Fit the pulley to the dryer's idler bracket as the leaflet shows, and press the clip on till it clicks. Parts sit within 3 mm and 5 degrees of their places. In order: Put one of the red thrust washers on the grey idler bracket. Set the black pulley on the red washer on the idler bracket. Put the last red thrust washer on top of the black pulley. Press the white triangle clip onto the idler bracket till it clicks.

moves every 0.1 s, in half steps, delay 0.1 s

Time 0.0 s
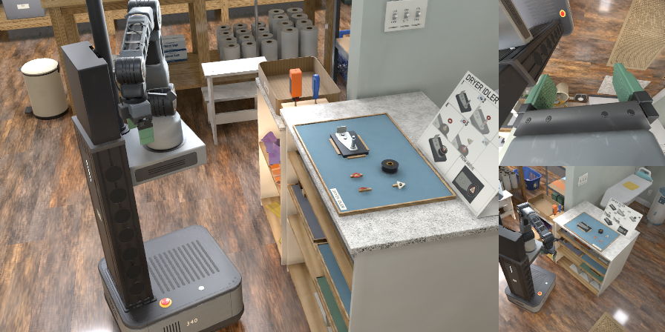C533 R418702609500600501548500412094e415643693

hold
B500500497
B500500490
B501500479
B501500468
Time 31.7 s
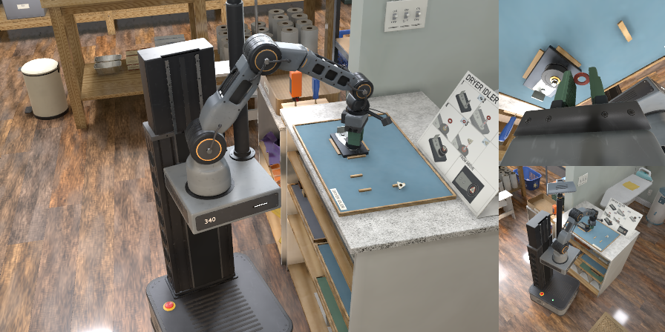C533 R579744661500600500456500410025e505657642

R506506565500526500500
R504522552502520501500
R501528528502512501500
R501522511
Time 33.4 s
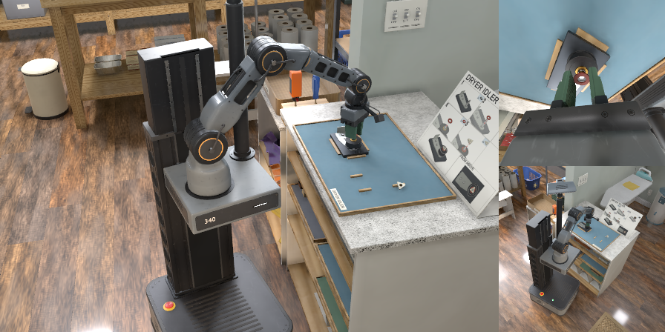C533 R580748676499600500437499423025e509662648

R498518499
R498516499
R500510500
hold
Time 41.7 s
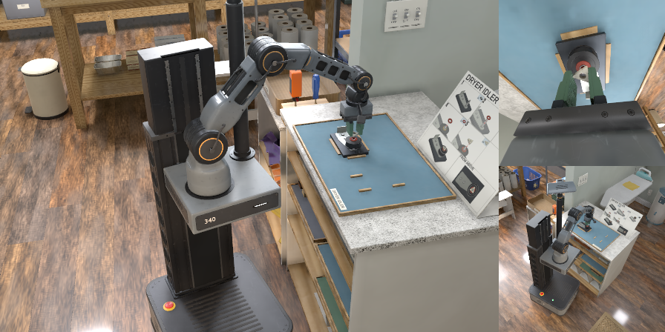C533 R581747677499600500402499481023e509662649

R500500500
hold
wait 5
R500504500494498492500
R500510500490498486500
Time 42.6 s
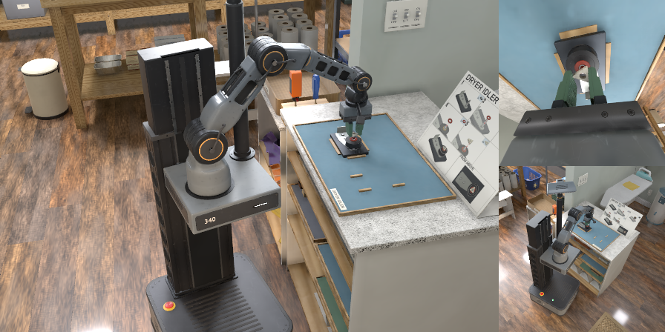C533 R580747678499600500402499481023e509662649

R499512502491498489500
R500512500
R500508500
hold
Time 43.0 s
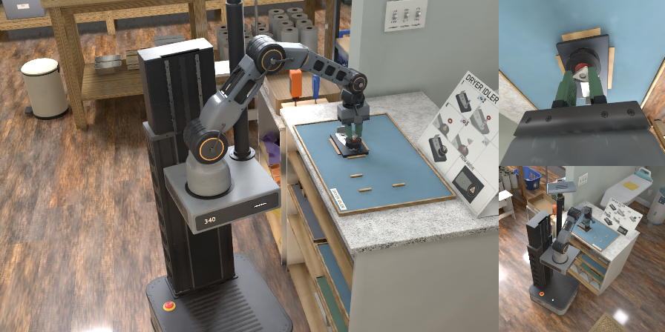C533 R580750678506600495402505480023e508661650

R500500500
R500500500
hold
R500506500
R500510500
R500512500
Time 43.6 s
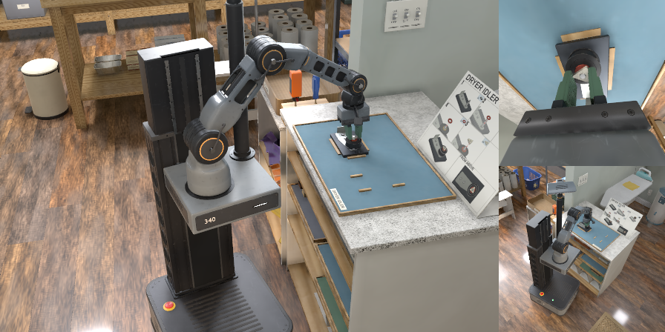C533 R580751678506600495402505480023e508662650

R500514500
R500518500
R500520500
R500520500
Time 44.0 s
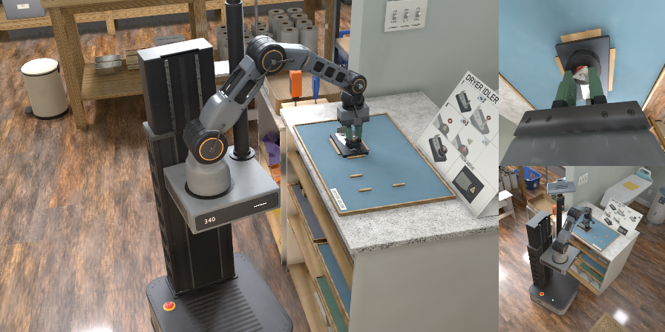C533 R580751678506600495402505480023e508662650

R500518500
R500514500
R500508500
R500502500
R500498500
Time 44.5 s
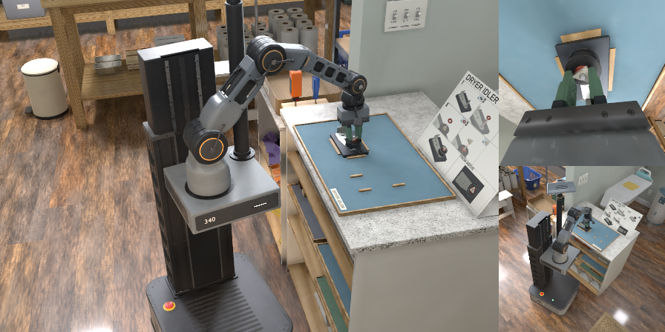C533 R580751678506600495402505480023e508662650

hold
hold
R500498500500500500514
hold
hold
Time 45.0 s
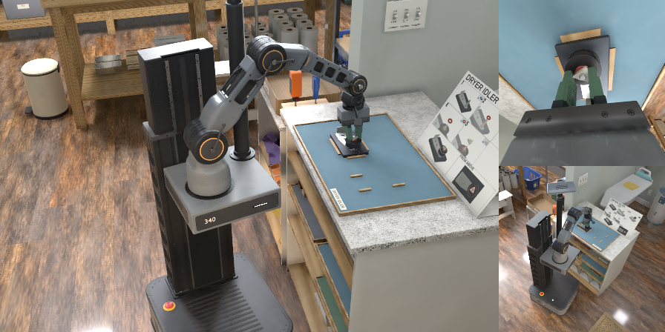C533 R580751678506600495402505480023e508662650

hold
hold
hold
R500494500500500500509
R498482499
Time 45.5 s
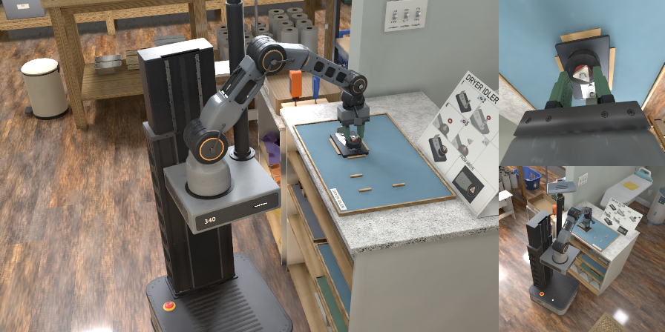C533 R580751678506600495402505480037e508662650

R492462498
R485440493
R480432491
R476438490
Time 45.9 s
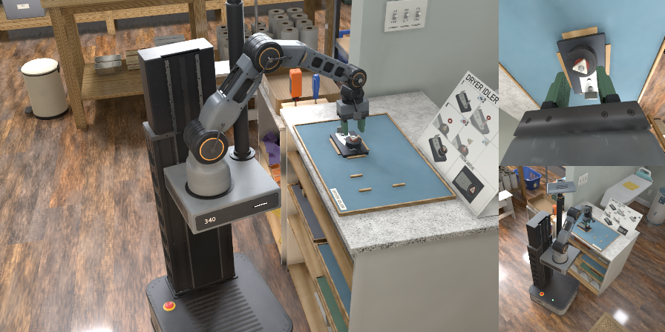C533 R580745678506600495402505480046e505659649

R477452493
R485468495
R492482498
hold
